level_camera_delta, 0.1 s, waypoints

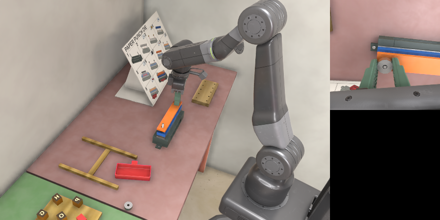R 108 811 1018, 0 100 0, -18 0 -98, 24. Base. Camera 908, 5 65 76, 100 -7 0

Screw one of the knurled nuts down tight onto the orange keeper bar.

R500500499500552500476 B500500500
